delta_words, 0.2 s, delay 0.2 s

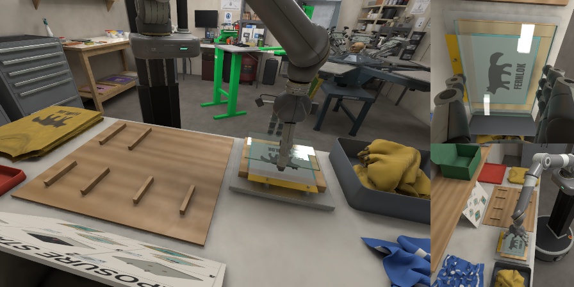R 222 337 501, 0 100 0, 23 0 97, 152, tips 0 -90 177, 30 90 178, 0 89 178, -30 91 178. Base. Camera 435, 2 56 83, 100 -4 0

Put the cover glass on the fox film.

R right 11 down 15 near 1 tipaway 0 close 11t500515505i500493503m500488504r500495502 B500500500
